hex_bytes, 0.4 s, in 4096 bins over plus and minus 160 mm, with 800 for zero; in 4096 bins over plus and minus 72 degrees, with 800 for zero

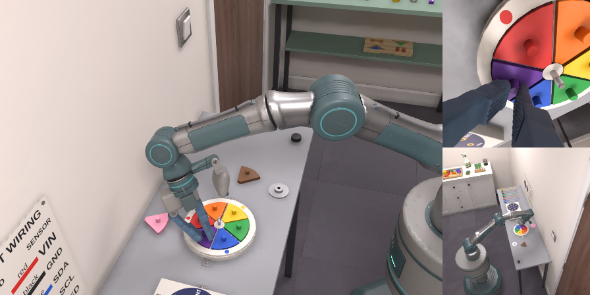R -75 870 686, 32 90 -29, 93 -25 27, 10. Camera 910, -3 65 76, 100 4 0

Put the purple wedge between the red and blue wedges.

800808801800800800B97
